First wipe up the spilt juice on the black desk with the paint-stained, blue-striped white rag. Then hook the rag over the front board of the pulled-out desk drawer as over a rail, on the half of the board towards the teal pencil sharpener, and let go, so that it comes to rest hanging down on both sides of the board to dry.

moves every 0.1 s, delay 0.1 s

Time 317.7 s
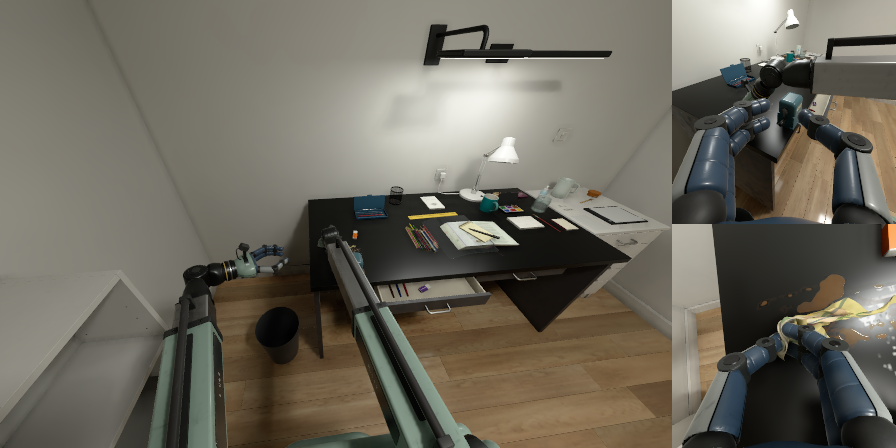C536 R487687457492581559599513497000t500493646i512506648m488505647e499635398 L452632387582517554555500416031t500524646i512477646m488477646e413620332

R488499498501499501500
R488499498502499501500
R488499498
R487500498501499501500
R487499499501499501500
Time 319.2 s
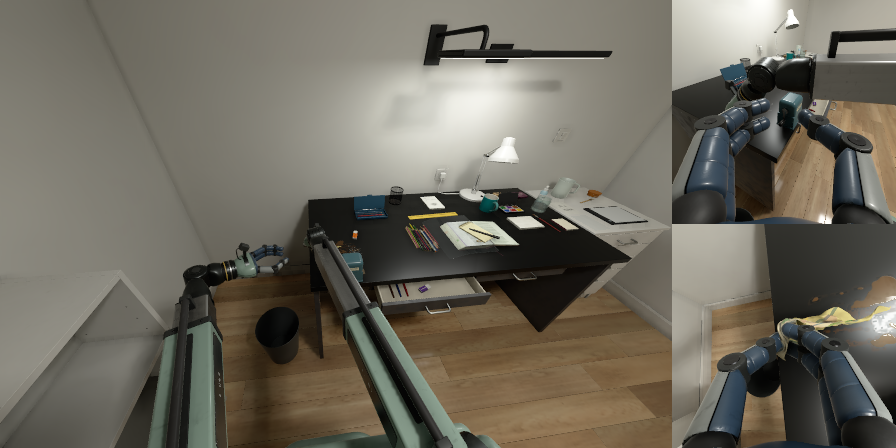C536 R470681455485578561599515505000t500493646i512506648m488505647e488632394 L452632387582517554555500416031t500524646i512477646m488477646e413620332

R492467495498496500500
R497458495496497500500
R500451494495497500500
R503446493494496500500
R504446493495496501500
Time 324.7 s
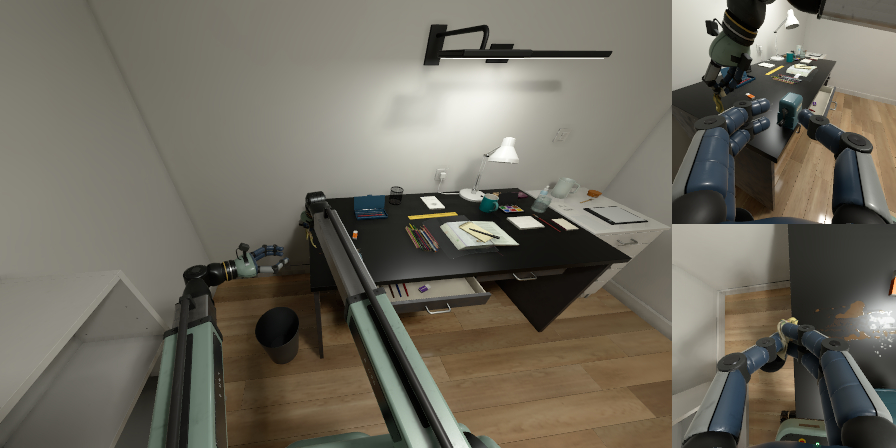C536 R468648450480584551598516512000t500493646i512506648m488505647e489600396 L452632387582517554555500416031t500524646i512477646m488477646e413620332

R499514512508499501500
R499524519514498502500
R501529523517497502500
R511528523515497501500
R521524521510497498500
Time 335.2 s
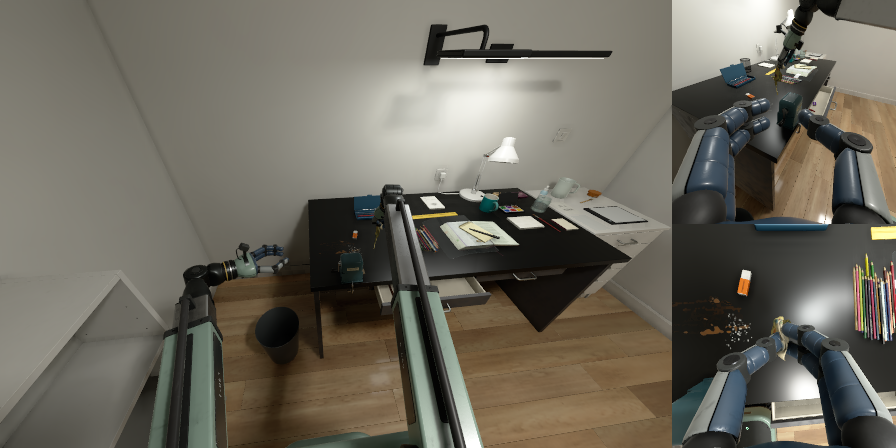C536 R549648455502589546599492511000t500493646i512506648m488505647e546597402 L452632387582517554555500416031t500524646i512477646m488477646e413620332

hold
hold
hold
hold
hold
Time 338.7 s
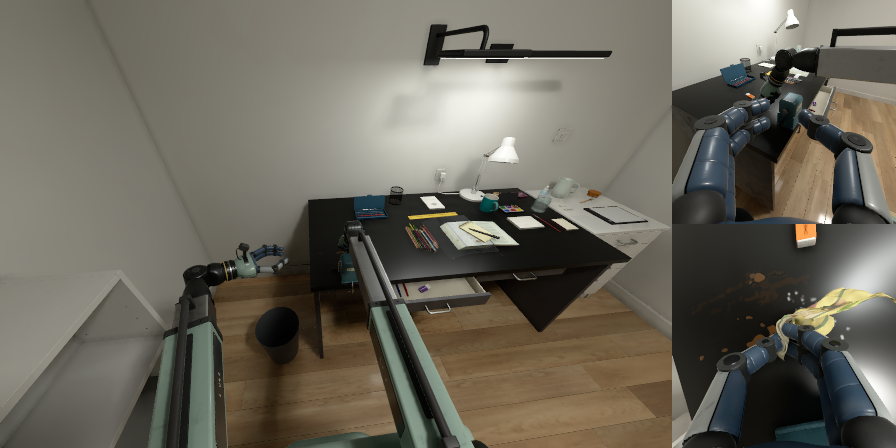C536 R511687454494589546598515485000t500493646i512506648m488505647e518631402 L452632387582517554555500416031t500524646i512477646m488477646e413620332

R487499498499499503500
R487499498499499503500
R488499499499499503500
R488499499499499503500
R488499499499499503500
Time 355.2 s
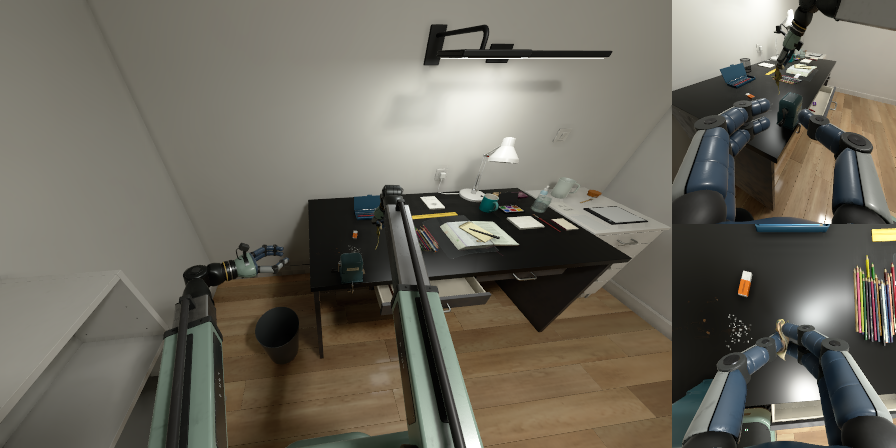C536 R549648456502589546599492511000t500493646i512506648m488505647e546598403 L452632387582517554555500416031t500524646i512477646m488477646e413620332

hold
hold
hold
hold
hold
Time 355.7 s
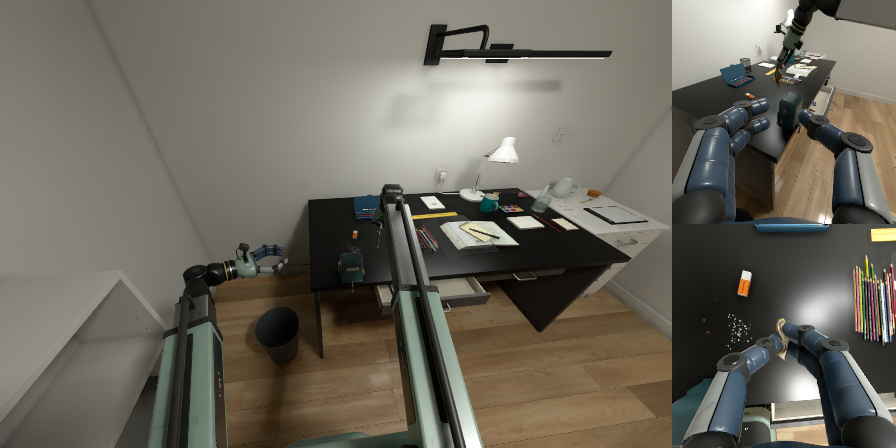C536 R549648456503589546599492511000t500493646i512506648m488505647e546597403 L452632387582517554555500416031t500524646i512477646m488477646e413620332

hold
hold
hold
hold
hold
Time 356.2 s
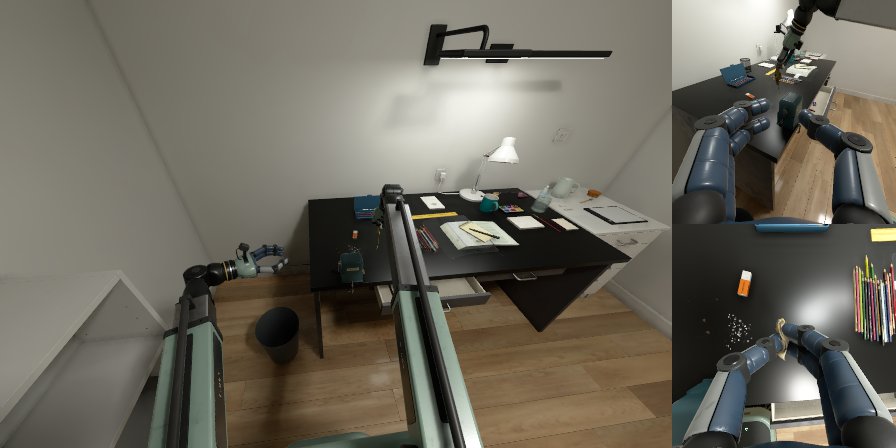C536 R549648456502589546599492511000t500493646i512506648m488505647e546597403 L452632387582517554555500416031t500524646i512477646m488477646e413620332

hold
hold
hold
hold
hold
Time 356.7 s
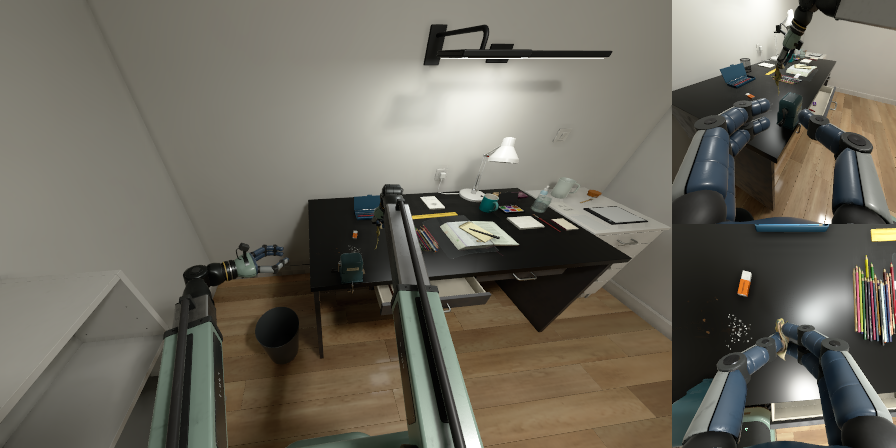C536 R549648456502589546599492511000t500493646i512506648m488505647e546597403 L452632387582517554555500416031t500524646i512477646m488477646e413620332

hold
hold
hold
hold
hold
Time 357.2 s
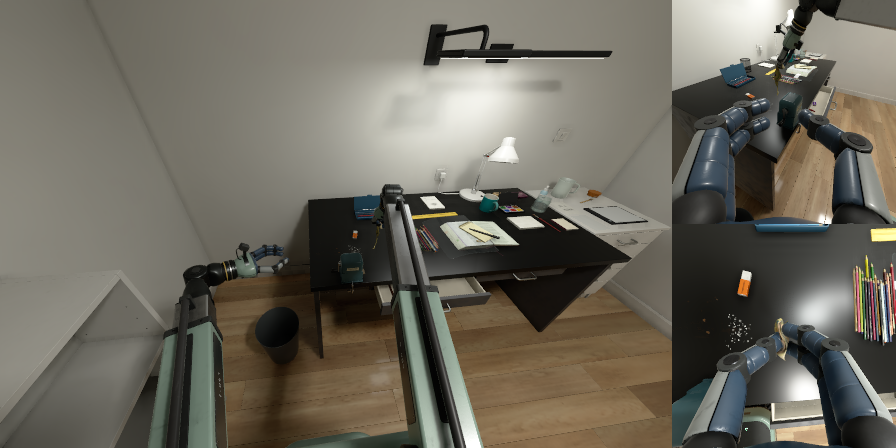C536 R549648456502589546599492511000t500493646i512506648m488505647e546597403 L452632387582517554555500416031t500524646i512477646m488477646e413620332

hold
hold
hold
hold
hold
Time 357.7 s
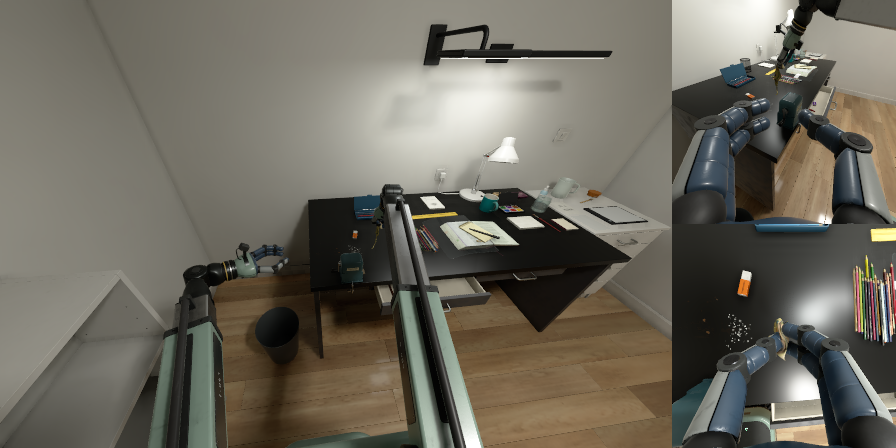C536 R549648456502589546599492511000t500493646i512506648m488505647e546597403 L452632387582517554555500416031t500524646i512477646m488477646e413620332

hold
hold
hold
hold
hold
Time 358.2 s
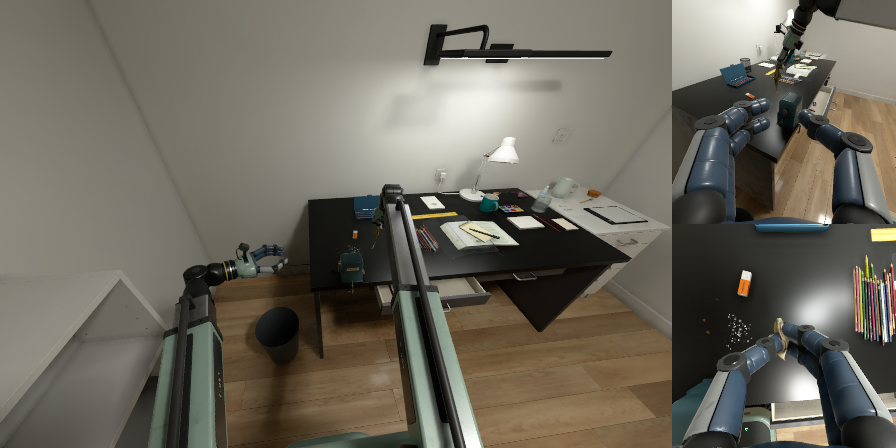C536 R549648456502589546599492511000t500493646i512506648m488505647e546597403 L452632387582517554555500416031t500524646i512477646m488477646e413620332

hold
hold
hold
hold
hold
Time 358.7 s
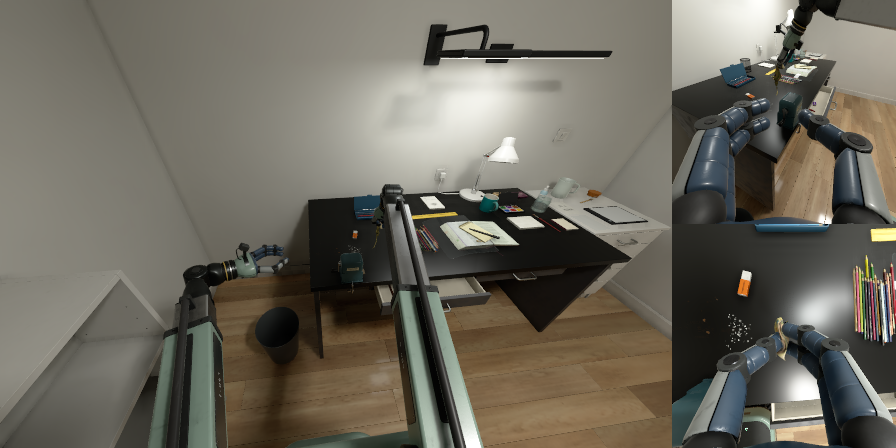C536 R549648456502589546599492511000t500493646i512506648m488505647e546597403 L452632387582517554555500416031t500524646i512477646m488477646e413620332

hold
hold
hold
hold
hold
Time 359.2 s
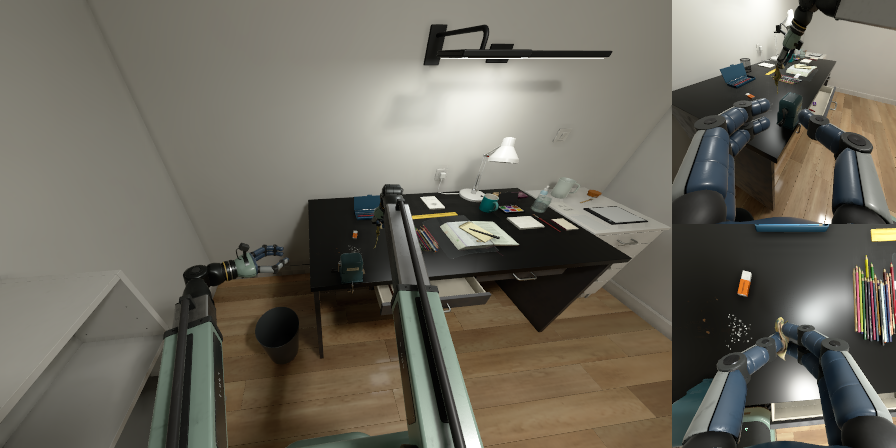C536 R549648456502589546599492511000t500493646i512506648m488505647e546597403 L452632387582517554555500416031t500524646i512477646m488477646e413620332

hold
hold
hold
hold
hold
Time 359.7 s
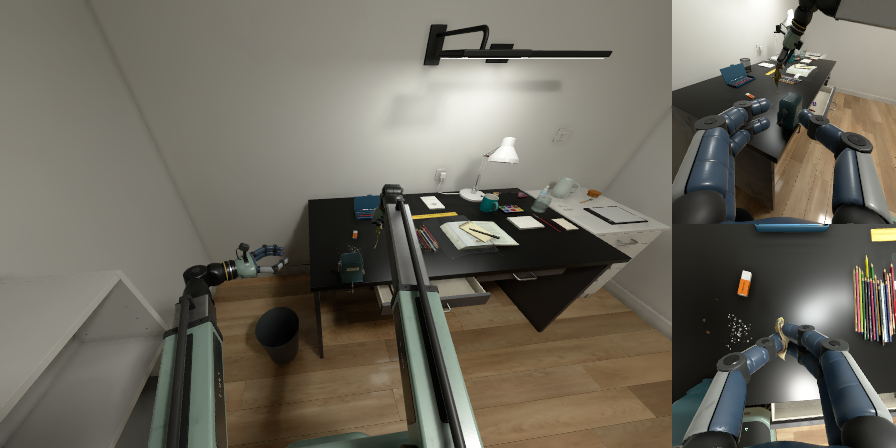C536 R549648456502589546599492511000t500493646i512506648m488505647e546597403 L452632387582517554555500416031t500524646i512477646m488477646e413620332

hold
hold
hold
hold
hold
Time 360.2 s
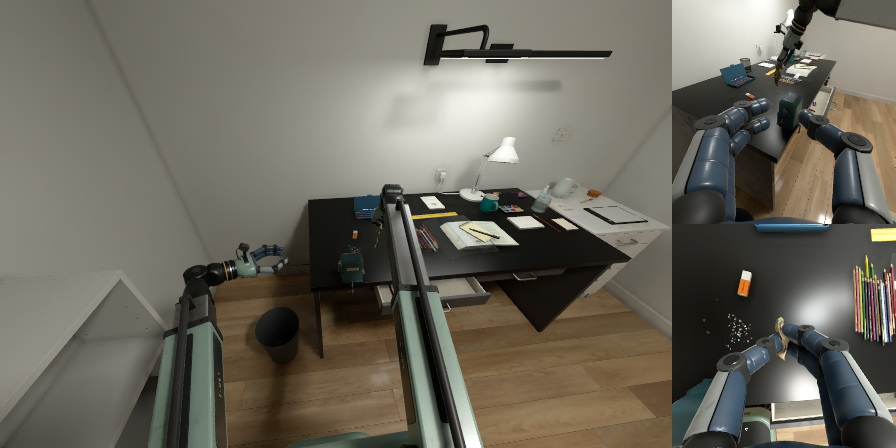C536 R549648456502589546599492511000t500493646i512506648m488505647e546597403 L452632387582517554555500416031t500524646i512477646m488477646e413620332

hold
hold
hold
hold
hold
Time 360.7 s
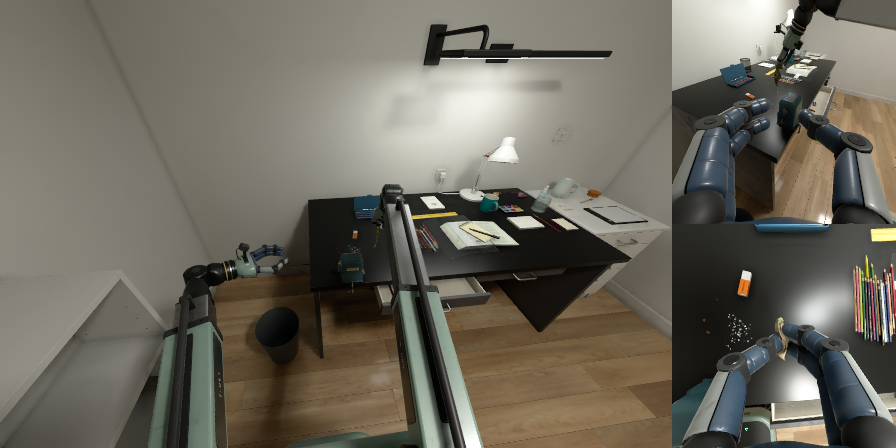C536 R549648456502589546599492511000t500493646i512506648m488505647e546597403 L452632387582517554555500416031t500524646i512477646m488477646e413620332

hold
hold
hold
hold
hold
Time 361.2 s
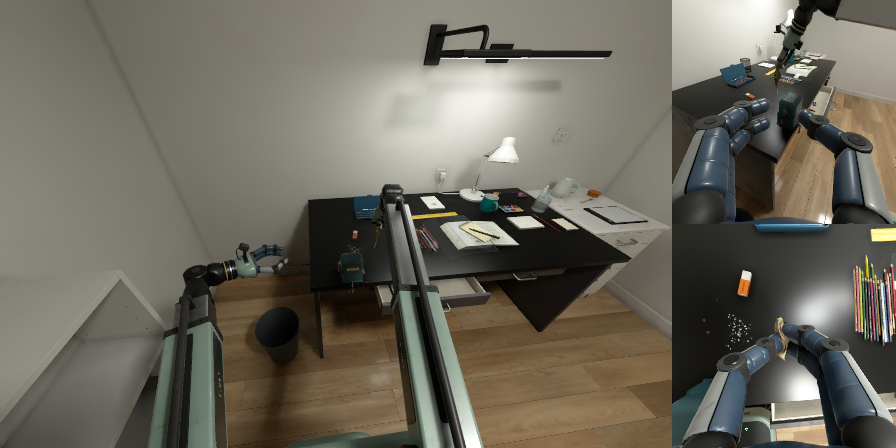C536 R549648456502589546599492511000t500493646i512506648m488505647e546597403 L452632387582517554555500416031t500524646i512477646m488477646e413620332

hold
hold
hold
hold
hold
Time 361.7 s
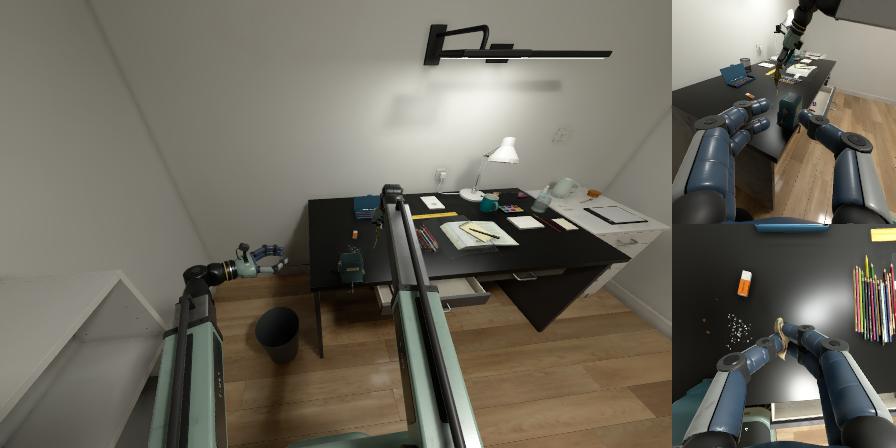C536 R549648456502589546599492511000t500493646i512506648m488505647e546597403 L452632387582517554555500416031t500524646i512477646m488477646e413620332

hold
hold
hold
hold
hold
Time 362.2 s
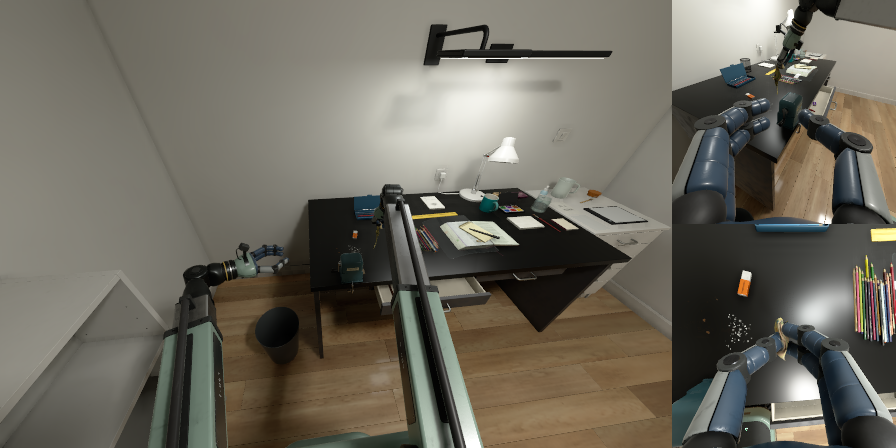C536 R549648456502589546599492511000t500493646i512506648m488505647e546597403 L452632387582517554555500416031t500524646i512477646m488477646e413620332

hold
hold
hold
hold
hold
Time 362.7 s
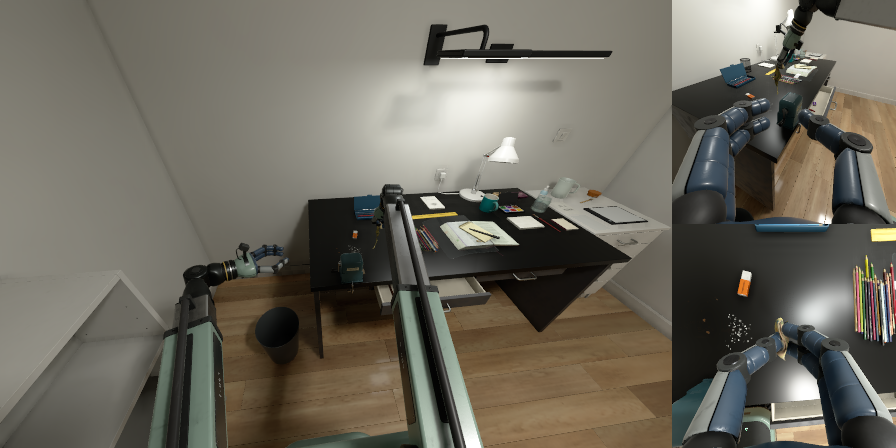C536 R549648456502589546599492511000t500493646i512506648m488505647e546597403 L452632387582517554555500416031t500524646i512477646m488477646e413620332

hold
hold
hold
R497511500500504501500
R492524501499507502500
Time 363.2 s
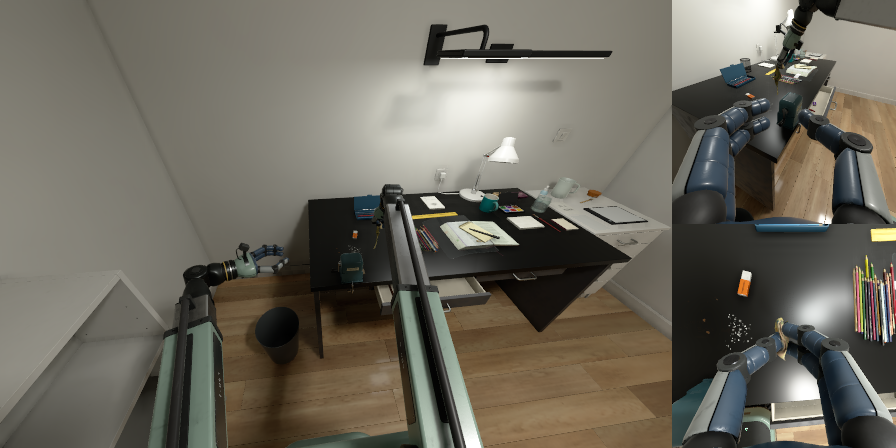C536 R549648456503589546599492511000t500493646i512506648m488505647e546597403 L452632387582517554555500416031t500524646i512477646m488477646e413620332

R482537501499510504500
R473541501499510505500
R465541500500510506500
R460538499500508506500
R460535499500506506500
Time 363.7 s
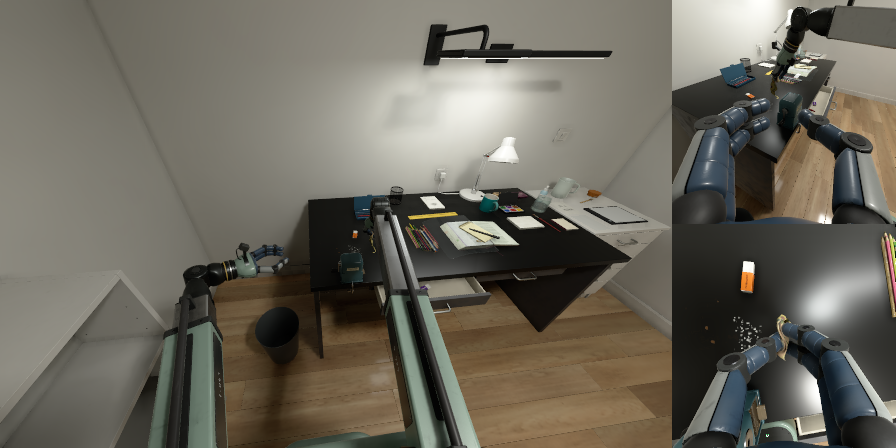C536 R539664456503590544600498497000t500493646i512506648m488505647e539609404 L452632387582517554555500416031t500524646i512477646m488477646e413620332

R462533498500505506500
R466532498500503505500
R467532498500502505500
R468531498500502505500
R469529498500502505500
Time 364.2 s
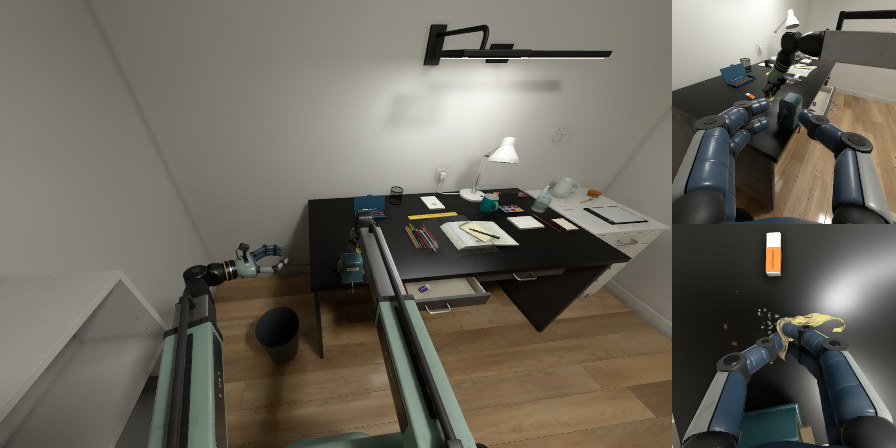C536 R523679455499590544599506491000t500493646i512506648m488505647e527622403 L452632387582517554555500416031t500524646i512477646m488477646e413620332

R472522498
R477515498500501503500
R480508498500500503500
R483503497500500503500
R484501497500499503500
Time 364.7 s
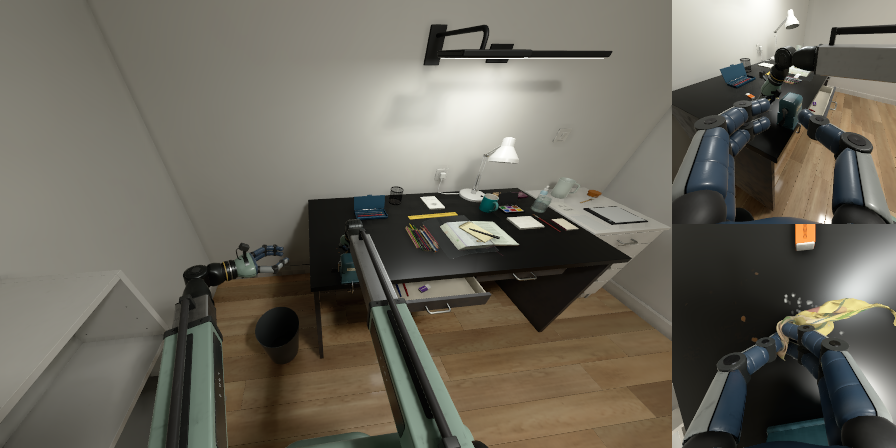C536 R512687455495590544599511489000t500493646i512506648m488505647e519630403 L452632387582517554555500416031t500524646i512477646m488477646e413620332

R483500497
R483499498500499503500
R483499498
R484499499500499503500
R484499500
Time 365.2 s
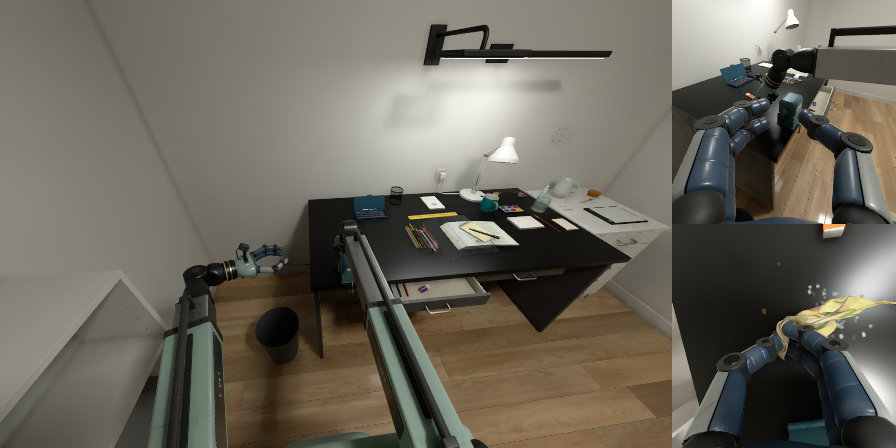C536 R505687453491589544598515490000t500493646i512506648m488505647e515630402 L452632387582517554555500416031t500524646i512477646m488477646e413620332

R486499502501499502500
R487499504503499500500
R489499505505499500500
R490499506506499499500
R492499506506499500500
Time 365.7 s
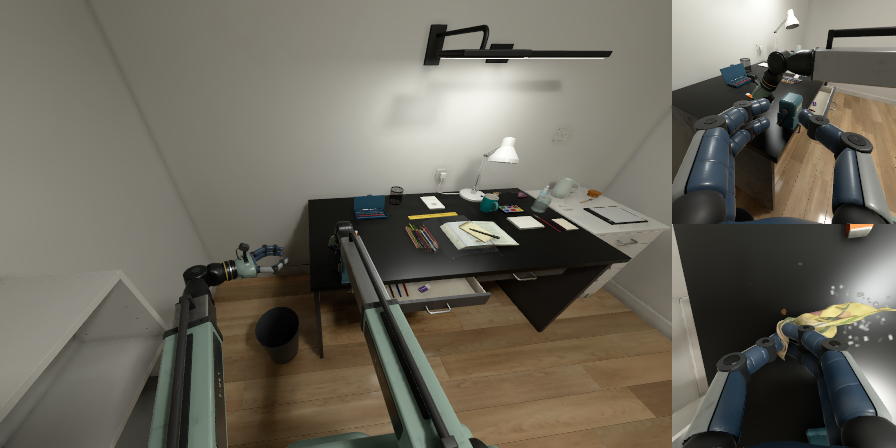C536 R499687455489588547598516492000t500493646i512506648m488505647e510631402 L452632387582517554555500416031t500524646i512477646m488477646e413620332

R492499506505499499500
R492499506505499499500
R491499507505499499500
R490499506506499500500
R490498506506499500500
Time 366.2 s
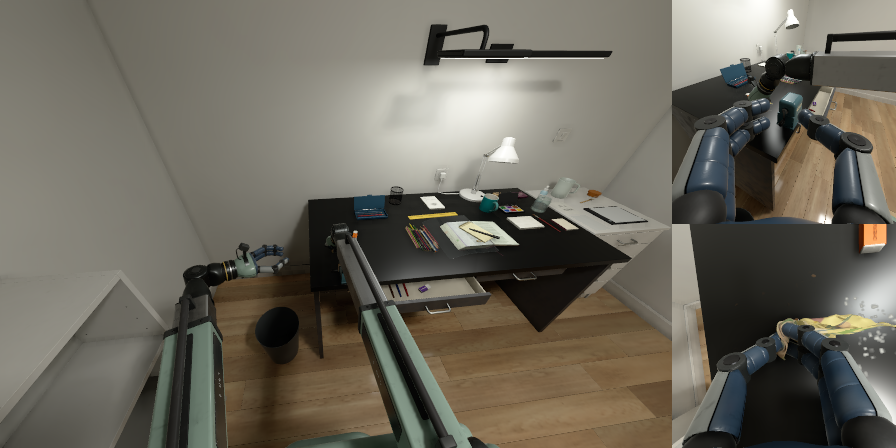C536 R495687458489584554599516495000t500493646i512506648m488505647e507633401 L452632387582517554555500416031t500524646i512477646m488477646e413620332

R489498504505499500500
R489499503504499500500
R487500501503499500500
R486499500503499500500
R486499499503499500500
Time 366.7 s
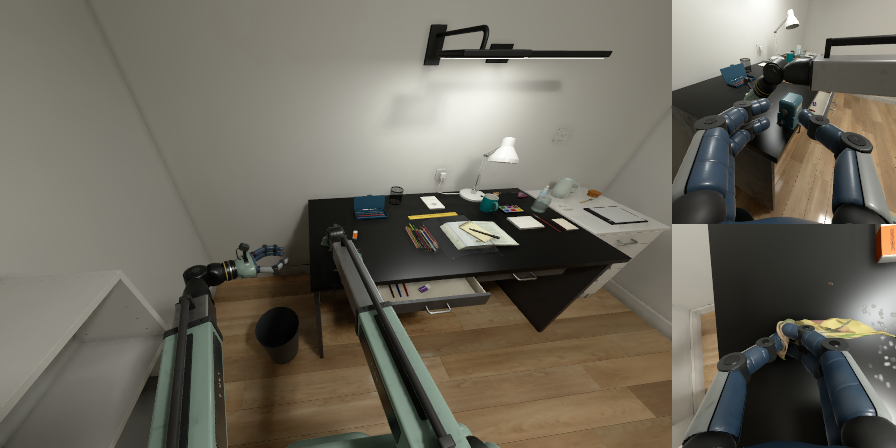C536 R490687460489580559599516498000t500493646i512506648m488505647e503635400 L452632387582517554555500416031t500524646i512477646m488477646e413620332

R486499498503499500500
R486499498503499500500
R486499498
R486499498502499500500
R486498498502499500500
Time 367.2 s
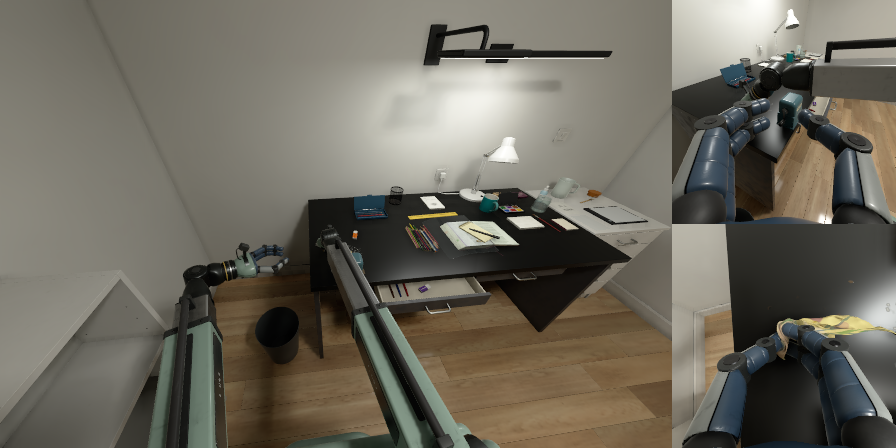C536 R484687459488578562599516499000t500493646i512506648m488505647e499636398 L452632387582517554555500416031t500524646i512477646m488477646e413620332

R486497498503499500500
R487494498503499500500
R486490497501498500500
R485483496499496499500
R485477495498495499500
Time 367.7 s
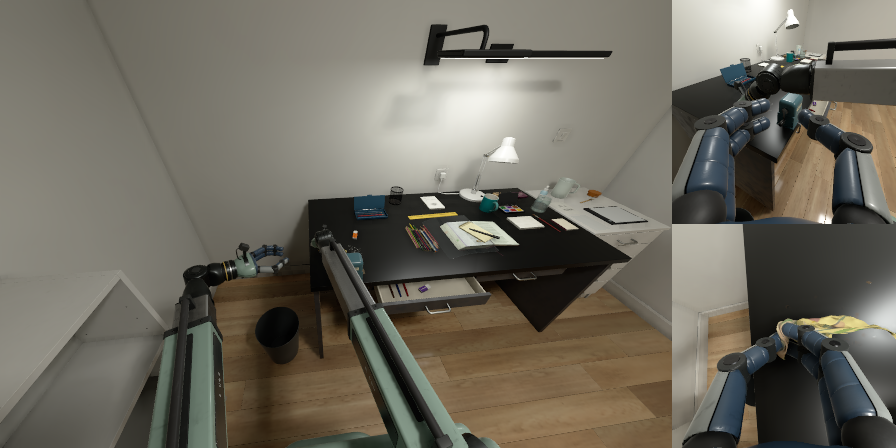C536 R478685458487576564599516502000t500493646i512506648m488505647e494636396 L452632387582517554555500416031t500524646i512477646m488477646e413620332

R487473494497494498500
R492467494497494498500
R496462493496495498500
R502453492496495499500
R506446491496495499500
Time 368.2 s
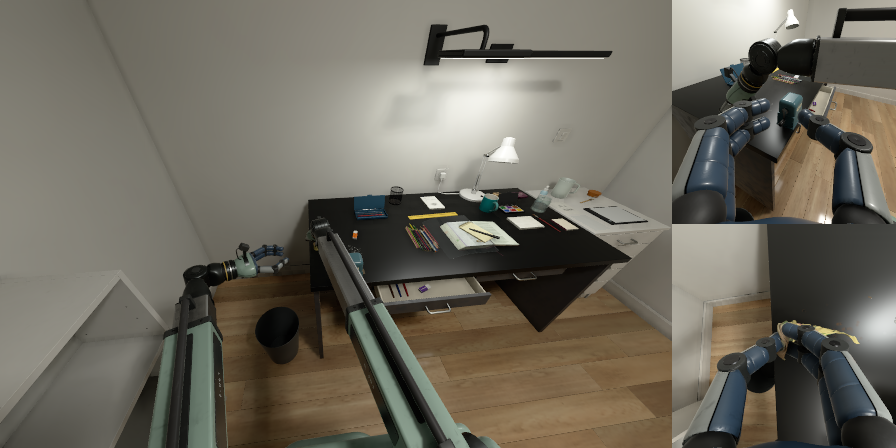C536 R473672455484579559599513509000t500493646i512506648m488505647e491624396 L452632387582517554555500416031t500524646i512477646m488477646e413620332

R510442491496495499500
R510443491496495498500
R509452493496496498500
R506463495
R504478497
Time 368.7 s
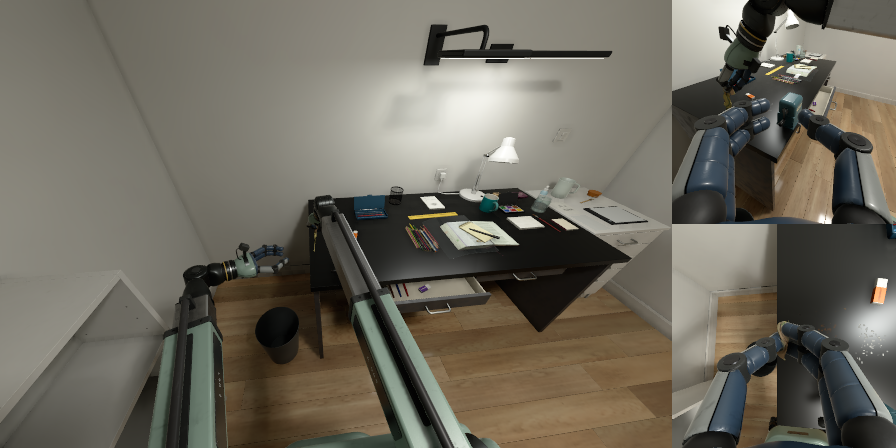C536 R477649452482583553598512516000t500493646i512506648m488505647e495603395 L452632387582517554555500416031t500524646i512477646m488477646e413620332

hold
hold
hold
hold
hold
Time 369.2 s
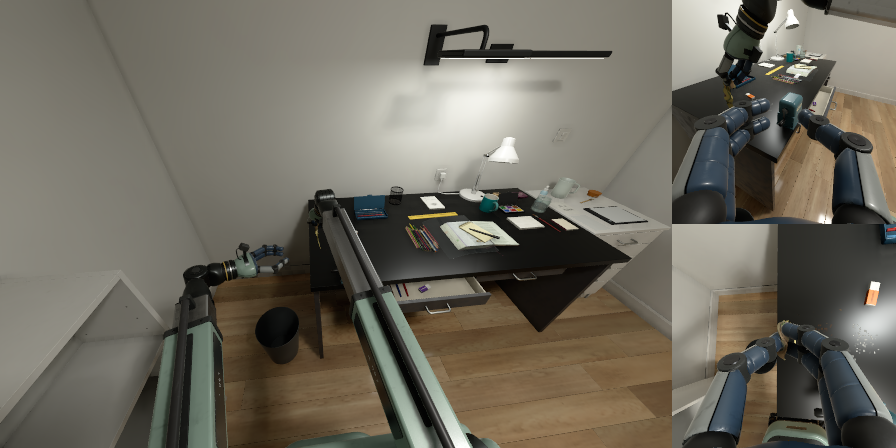C536 R477646451482583553598511516000t500493646i512506648m488505647e496598395 L452632387582517554555500416031t500524646i512477646m488477646e413620332

hold
hold
hold
hold
hold
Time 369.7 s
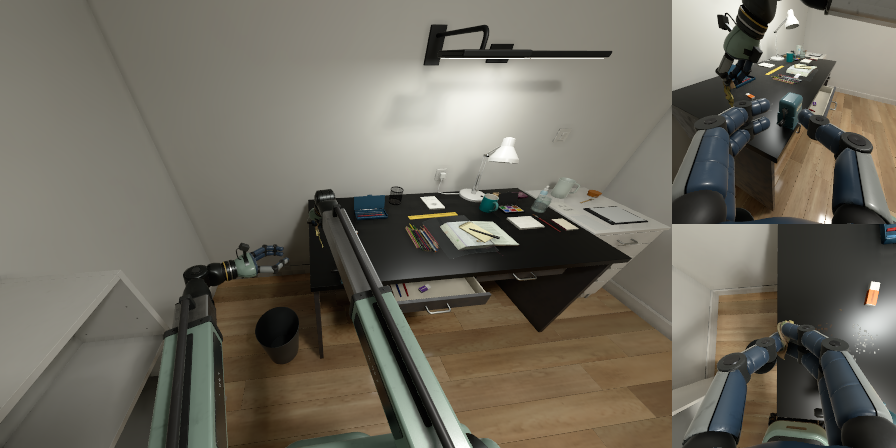C536 R477646451482583553598511516000t500493646i512506648m488505647e496598395 L452632387582517554555500416031t500524646i512477646m488477646e413620332

hold
hold
hold
hold
hold
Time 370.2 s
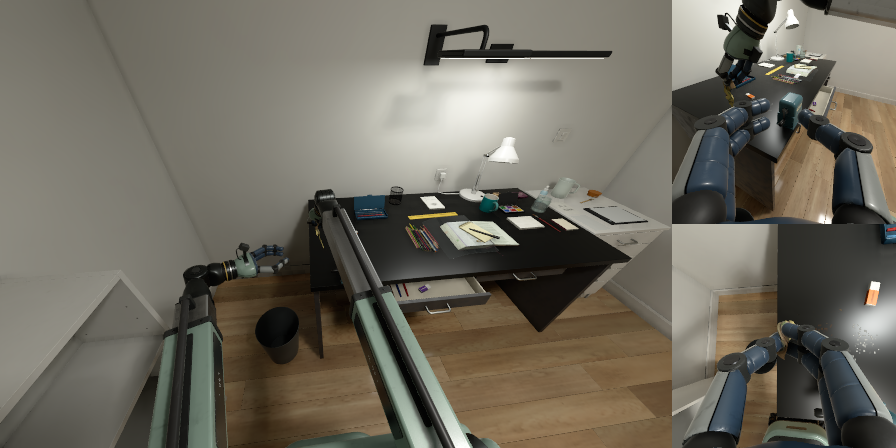C536 R477646451482583553598511516000t500493646i512506648m488505647e496598395 L452632387582517554555500416031t500524646i512477646m488477646e413620332

hold
hold
hold
hold
hold
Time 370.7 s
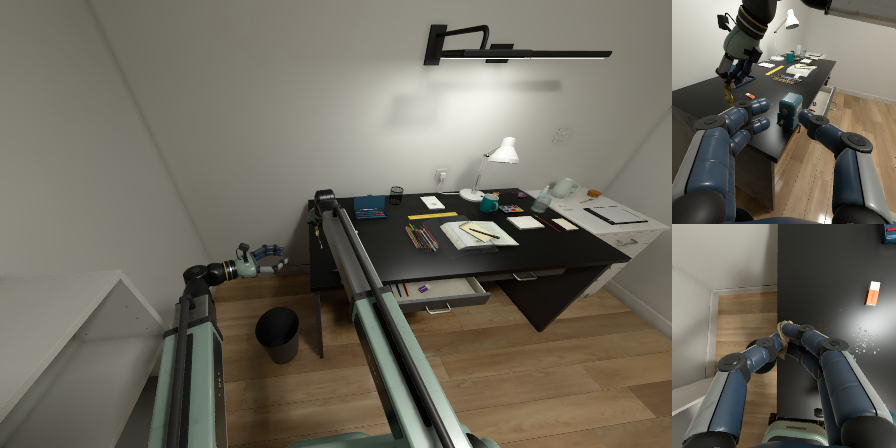C536 R477646451482583553598511516000t500493646i512506648m488505647e496598395 L452632387582517554555500416031t500524646i512477646m488477646e413620332

hold
hold
hold
hold
hold
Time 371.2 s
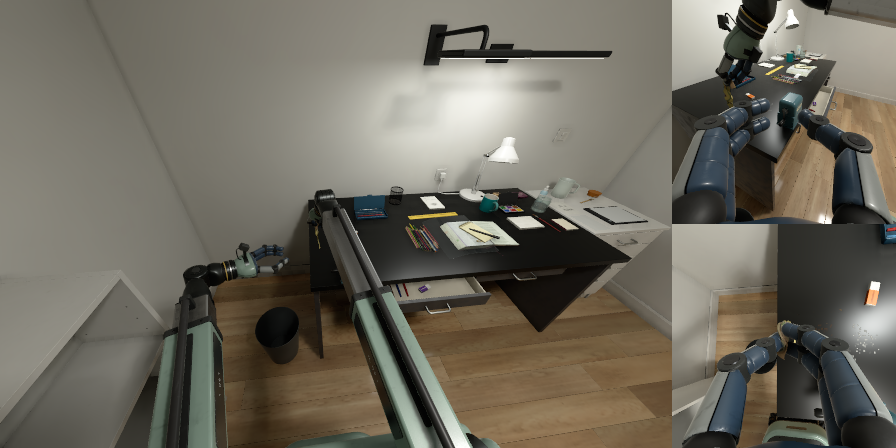C536 R477646451482583553598511516000t500493646i512506648m488505647e496598395 L452632387582517554555500416031t500524646i512477646m488477646e413620332

hold
hold
hold
hold
hold
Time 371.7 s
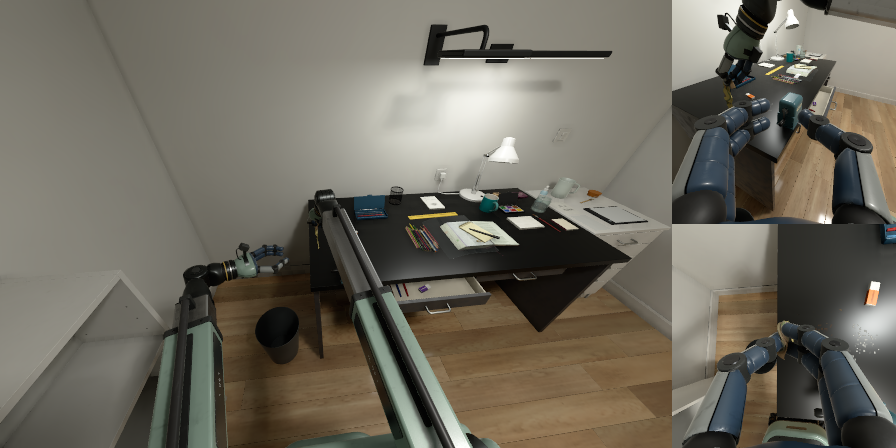C536 R477646451482583553598511516000t500493646i512506648m488505647e496598395 L452632387582517554555500416031t500524646i512477646m488477646e413620332

hold
hold
hold
hold
hold
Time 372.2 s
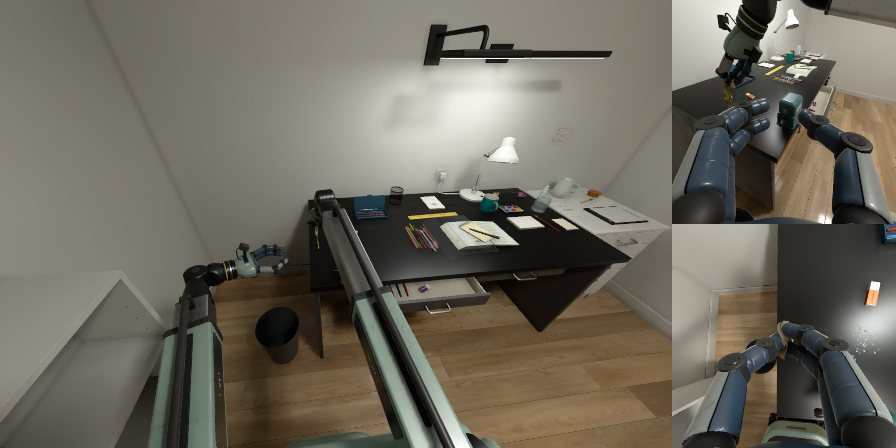C536 R477646451482583553598511516000t500493646i512506648m488505647e496598395 L452632387582517554555500416031t500524646i512477646m488477646e413620332

hold
hold
hold
hold
hold
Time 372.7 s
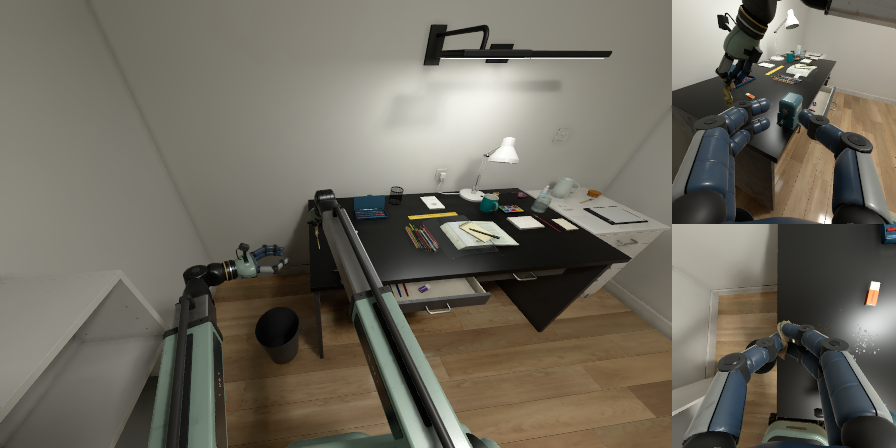C536 R477646451482583553598511516000t500493646i512506648m488505647e496598395 L452632387582517554555500416031t500524646i512477646m488477646e413620332

hold
hold
hold
hold
hold
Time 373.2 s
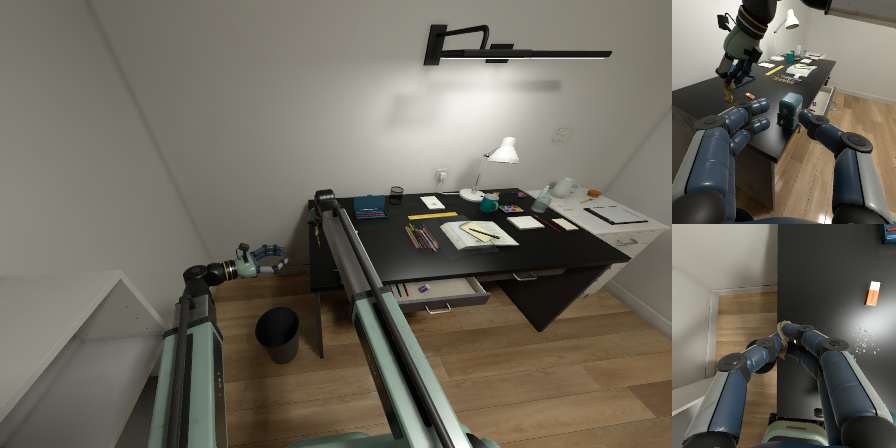C536 R477646451482583553598511516000t500493646i512506648m488505647e496598395 L452632387582517554555500416031t500524646i512477646m488477646e413620332

hold
hold
hold
hold
hold
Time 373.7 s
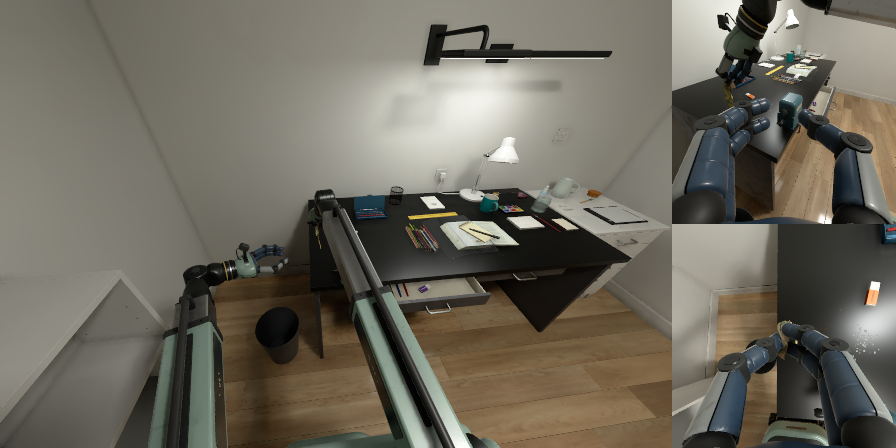C536 R477646451482583553598511516000t500493646i512506648m488505647e496598395 L452632387582517554555500416031t500524646i512477646m488477646e413620332

hold
R511496500499498499500
R523492500499497497500
R538488500499495495500
R548485500499494494500 L502499500t500505500i500495500m500495500
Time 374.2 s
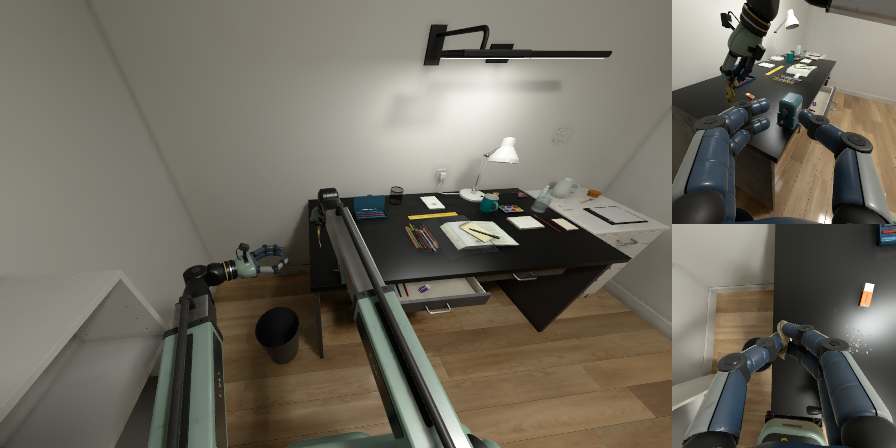C536 R482645451482584551598510518000t500493646i512506648m488505647e498597396 L452632387582517554555500416031t500524646i512477646m488477646e413620332

R554483500499493493500 L510499505
R557482500499493492500 L522500511500500499500
R558482499498493492500 L536501518
R557481499498493492500 L546502523500499499500
R557481497498493492500 L552502526501499499500
